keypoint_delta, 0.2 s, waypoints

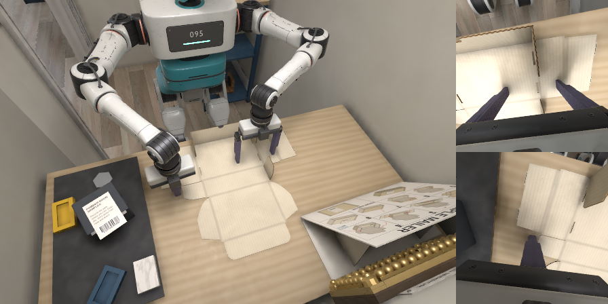R -126 737 316, 0 100 0, 92 0 39, 0. L 143 735 468, 4 99 -14, 95 0 30, 127. Base. Camera 751, 5 84 54, 100 -6 0

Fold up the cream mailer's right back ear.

R507505500500500500500500500 L500523499506499504497501501
